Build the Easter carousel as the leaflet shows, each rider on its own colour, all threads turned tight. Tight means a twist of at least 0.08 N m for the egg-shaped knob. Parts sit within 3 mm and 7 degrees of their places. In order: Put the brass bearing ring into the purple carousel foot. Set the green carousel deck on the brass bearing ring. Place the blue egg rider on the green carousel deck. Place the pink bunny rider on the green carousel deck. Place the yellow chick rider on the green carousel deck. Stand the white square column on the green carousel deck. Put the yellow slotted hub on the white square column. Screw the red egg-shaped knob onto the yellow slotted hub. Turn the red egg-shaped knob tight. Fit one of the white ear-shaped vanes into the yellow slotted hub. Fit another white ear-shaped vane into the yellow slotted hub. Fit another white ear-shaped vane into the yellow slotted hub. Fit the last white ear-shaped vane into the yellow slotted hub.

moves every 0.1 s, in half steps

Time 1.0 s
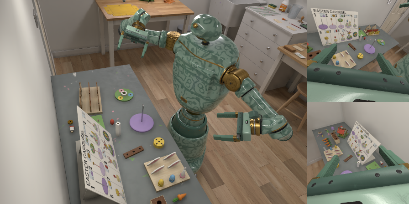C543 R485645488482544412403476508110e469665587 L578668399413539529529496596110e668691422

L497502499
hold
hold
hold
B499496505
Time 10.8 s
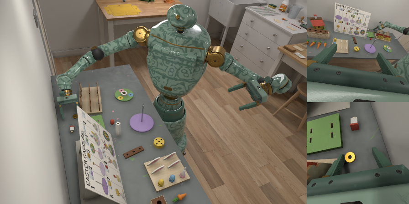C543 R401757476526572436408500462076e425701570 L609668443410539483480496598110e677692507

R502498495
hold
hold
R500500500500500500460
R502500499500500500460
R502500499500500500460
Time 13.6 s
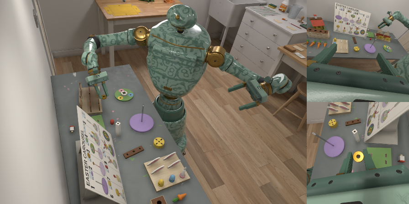C543 R455712477542573445420500439029e420686578 L609668443410539483480496598110e677692507

R610484504499490498500
R610482504499488498500
R610482504500488500500
R607482503500490500500
R603484503499490498500
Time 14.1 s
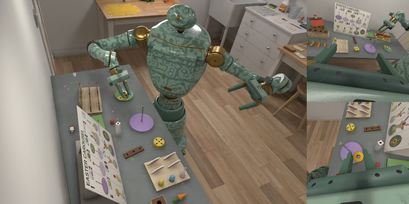C543 R485707478547572449427500432029e422689565 L609668443410539483480496598110e677692507

R585492503499492498500
R563500503500494500500
R537514501
R514522502
R504516503
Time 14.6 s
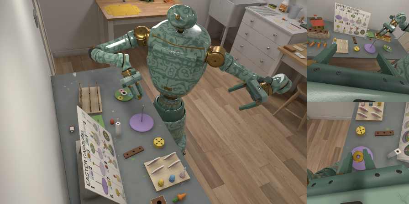C543 R500709479549572452430500429029e426692556 L609668443410539483480496598110e677692507

hold
hold
hold
R513508491
R527518483
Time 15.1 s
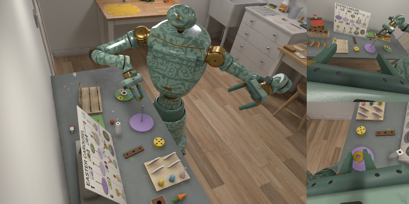C543 R502711478549572452430500429029e427693555 L609668443410539483480496598110e677692507

R532520483
R527518486
R514516493
R505514497
R503516501
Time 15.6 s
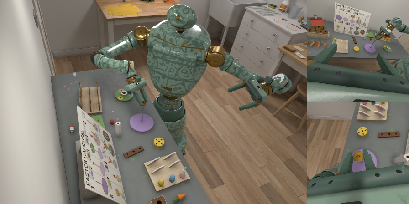C543 R507716475549572452430500429029e430697550 L609668443410539483480496598110e677692507

R501520502
R498534501
R498550501
R501560502
R501566502
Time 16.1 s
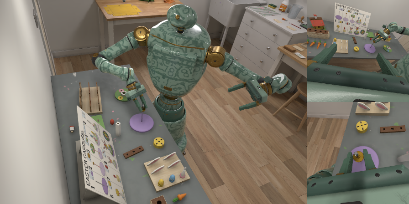C543 R507729475549572452430500429029e431702553 L609668443410539483480496598110e677692507

R500568500
R498570501
R499568503
R501562502
R501548502
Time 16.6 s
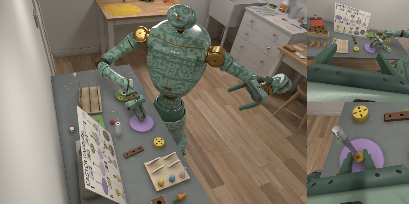C543 R507748475549572452430500429029e434711558 L609668443410539483480496598110e677692507

R498534501
R500524500
R500516500
R501506502
hold
R499502503500498500500
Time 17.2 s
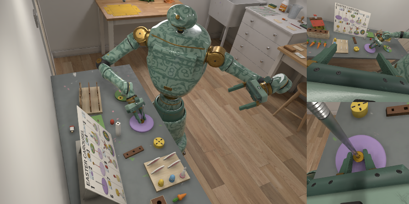C543 R507753475549572451430500429029e435713559 L609668443410539483480496598110e677692507

hold
hold
R500500500500500500500
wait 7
R500500500500500500519 L497500504
L486506512500502500500
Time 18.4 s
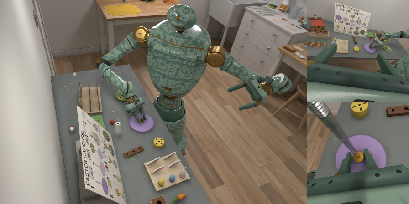C543 R507753475550572452430500428048e435713559 L609668444410539483480496598110e677692507

R499496503 L469516523499506498500
R492486511 L450524535500508496500
R480476517500502500500 L436532547500510496500
R464464521500504500500 L427536554500512496500
R449456520497508499500 L424540558500512496500
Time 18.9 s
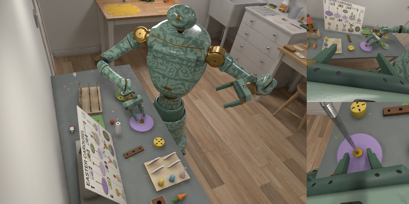C543 R503748478549572451429500429048e432710563 L594676453410542490487496599110e675697507

R430458509496518497500 L420540559500512496500
R415462497496524497500 L420540559500514496462
R409462489495528496500 L420540559500514496500
R406464488494528497500 L421540557500512496500e488500477
R409466489495528498500 L421540557497512495500e481500467
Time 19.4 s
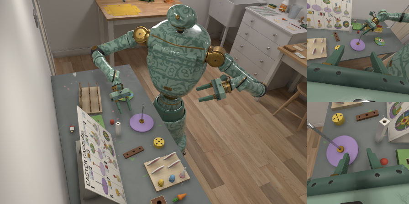C543 R480737477539568438415500447048e424701576 L572687469411546501499497600072e673698504

R411466490495528498500 L419540556497514495500e468508456
R423470491496524497500 L417542548500514496500e449524445
R437476492496520497500 L413542541500512496500e431540441
R456482494496514497500 L412542539499512494500e419546443
R471488497497508499500 L413540545497514495500
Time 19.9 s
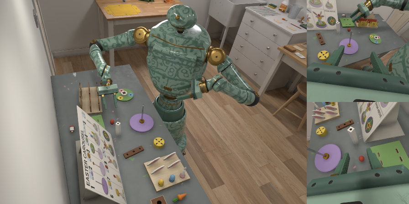C543 R460730474527565429406500466048e422695582 L548699482415551511512498599072e657706489

R487494500498504501500 L417540552497512495500
L421538557498510496500
L428538565498512496500
L432538569497512495500
L431540572497512495500
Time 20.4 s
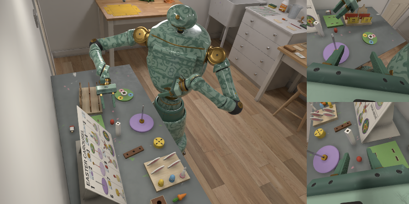C543 R459729474525564428406500467048e422694583 L526710498419554520523499597072e634716481

L430542570497512495500
L428542565497512495500
L425542559497512495500
L421542557497512495500
L421542557497512495500
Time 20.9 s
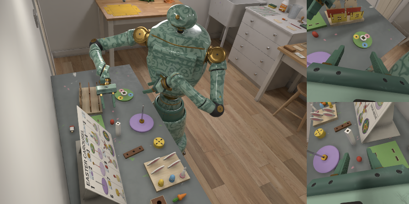C543 R459729474525564428406500467048e422694583 L505721515424559528535500594072e609722481

L421542557497514495500
L421540557497512495500e414512529
L421542557497512495500e415510535
L425542555497512495500e422506536
L435544545496510497500
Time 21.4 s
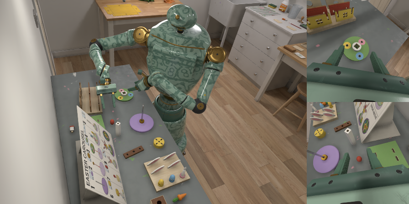C543 R459729474525564428406500467048e422694583 L484733531431563536546500589072e585725489

L450544533497506499500
L470540520
L485532510
L495518503500500500500
hold
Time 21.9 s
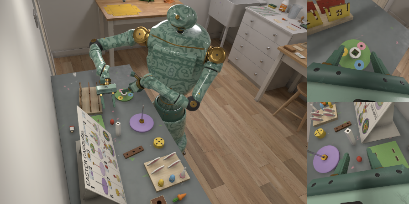C543 R459729474525564428406500467048e422694583 L476742536433563538549500587072e579727495

hold
hold
L494518501499500498500
L486536503
L483544507
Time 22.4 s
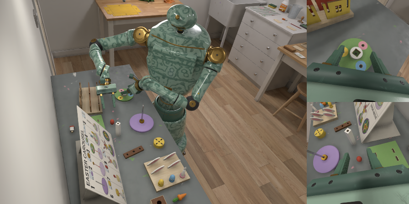C543 R458729474525564428406500467048e422694583 L473747536433564538549500587072e578728496

L484544508
L488534506498500501500
L491524505
hold
L501502502
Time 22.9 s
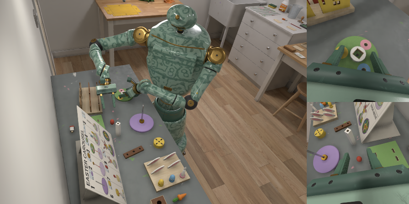C543 R458729474525564428406500467048e422694583 L471754538433564537549501587072e577730500

hold
L501500502500500500460
L500500500500500500460
L500498500500500500474
hold
hold
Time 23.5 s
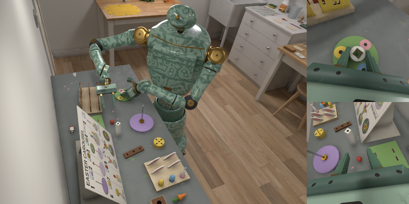C543 R459729474525564428406500467048e422694583 L471754538433564537549501587040e577730500

hold
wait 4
L503478501
L504458500
L510442493500498500500
L520430483500494500500
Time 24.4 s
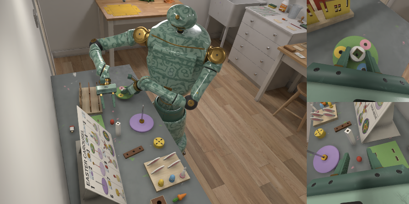C543 R458729474525564428406500467048e422694583 L472746537433564537548501587040e577727497

L539430466500490500500
L555434454502486499500e542490460
L562438445502484499500e549490461
L564440446500484500500
L564440446500484500500
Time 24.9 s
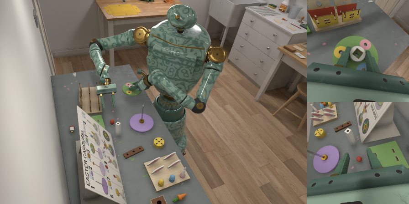C543 R459729474525564428406500467048e422694583 L487728525428564528536500593040e587723486

L564438444500482500500
L562440445500482500500
L561442448499484498500
L556448453501486497500
L547456460502488499500
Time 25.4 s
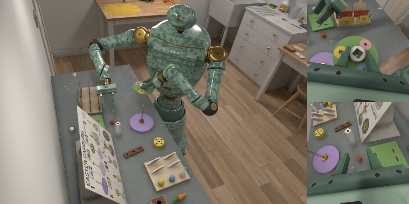C543 R459729474525564428406500467048e422694583 L504712511425564516521500598040e601715476

L533468472500492500500
L522480482500494500500
L511488490
hold
hold
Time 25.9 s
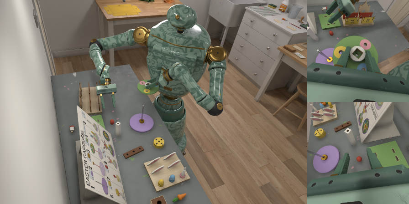C543 R459729474525564428406500467048e422694583 L509707506424564513516499599040e605712473

hold
L496502484
L493504465e511506503
L493506452498500501500e513506502
L492508446
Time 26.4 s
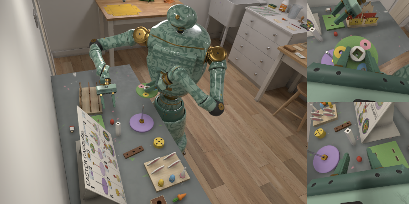C543 R459729474525564428406500467048e422694583 L508708498424564513517500599040e607713474

L489508445
L489508445
L491506444
L491506444
L491506448
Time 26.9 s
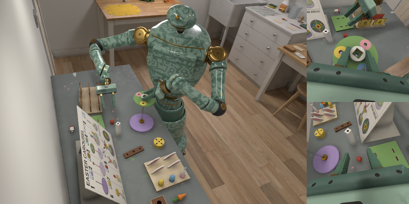C543 R459729474525564428406500467048e422694583 L505711482424564513517500599040e609712473

L493506456
L495508473
L498512488
L501514497
L500516500
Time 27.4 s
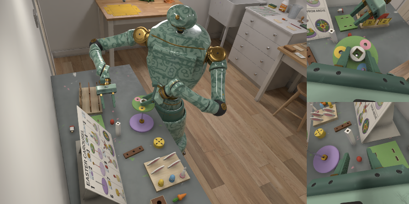C543 R459729474525564428406500467048e422694583 L504714476424564512516500599040e610712473

L501526502
L501540502
L500554500
L501564502
L501568502e511536530
